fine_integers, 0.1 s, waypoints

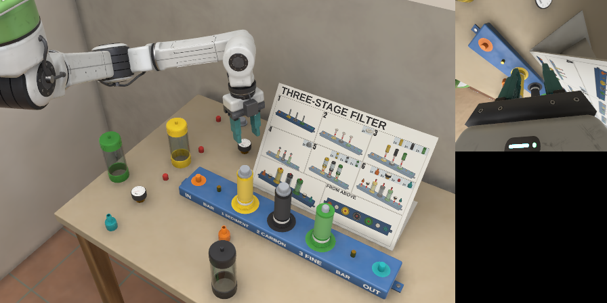R 733 -268 174, -7 -11 -99, 82 -57 0, 46. Base. Camera -144 -689 1002, 65 35 -68, 45 -89 -3
73259,-26830,17427,27176,14299,-1813,4552,0,0,0

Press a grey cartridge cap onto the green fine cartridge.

78861,-22566,14698,25223,16854,-2277,5038,49,55,1
